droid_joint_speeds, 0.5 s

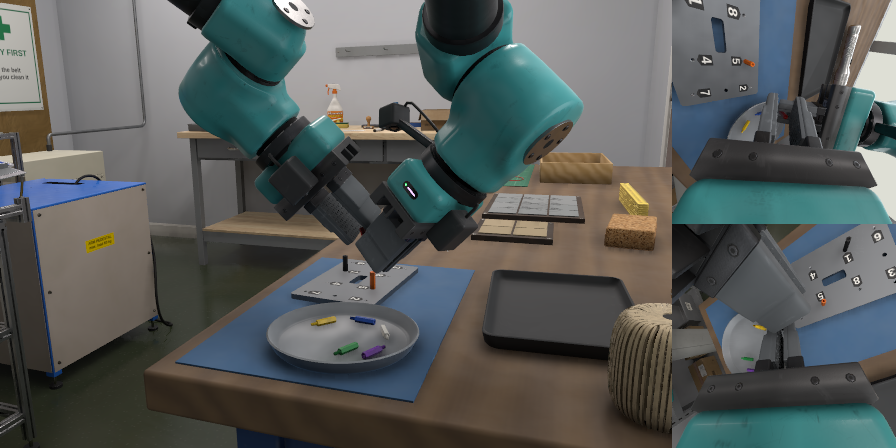R joints -10 56 68 27 62 92, 718 -32 68, -13 68 -73, 98 -1 -18, 5. L joints -16 48 85 28 24 3, 729 2 93, 35 -58 -73, 11 -75 65, 18. Camera 249 -349 224, 77 60 -22, 62 -79 -2

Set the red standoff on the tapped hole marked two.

[0.00, 0.00, 0.00, 0.00, 0.00, 0.00, 1.00, 0.00, 0.00, 0.01, 0.01, -0.02, -0.02, 1.00]
